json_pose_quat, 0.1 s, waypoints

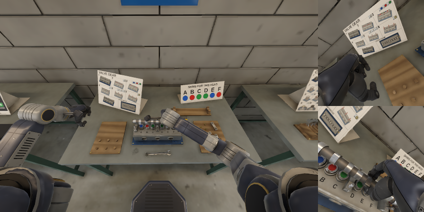R 484 -30 159, 0 -1 -100, 100 1 -1, 15, tips 15 31 124, 23 63 126, 7 60 125, -10 43 56, -22 42 51. L 448 403 242, 0 0 -100, -100 -1 0, 20, tips 17 -22 106, 17 -72 108, 6 -43 74, -10 -40 66, -22 -39 60. Base. Head 0 49. Camera 114 2 743, 66 0 -75, 0 -100 0
{"right": {"position": [0.484, -0.030, 0.159], "rotation": [0.001, 0.703, 0.711, -0.005], "gripper": 0.015, "thumb": [0.015, 0.031, 0.124], "index": [0.023, 0.063, 0.126], "middle": [0.007, 0.060, 0.125], "ring": [-0.010, 0.043, 0.056], "little": [-0.022, 0.042, 0.051]}, "left": {"position": [0.448, 0.403, 0.242], "rotation": [0.000, -0.711, 0.703, -0.001], "gripper": 0.020, "thumb": [0.017, -0.022, 0.106], "index": [0.017, -0.072, 0.108], "middle": [0.006, -0.043, 0.074], "ring": [-0.010, -0.040, 0.066], "little": [-0.022, -0.039, 0.060]}, "base": [0.000, 0.000, 0.000], "head": [0.001, 0.851]}

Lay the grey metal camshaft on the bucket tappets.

{"right": {"position": [0.483, -0.031, 0.157], "rotation": [-0.011, 0.694, 0.720, -0.005], "gripper": 0.000, "thumb": [0.018, 0.057, 0.114], "index": [0.021, 0.048, 0.121], "middle": [0.006, 0.048, 0.118], "little": [-0.021, 0.042, 0.051]}, "left": {"position": [0.447, 0.404, 0.242], "rotation": [0.001, -0.711, 0.703, -0.001], "gripper": 0.021}, "head": [-0.005, 0.851]}
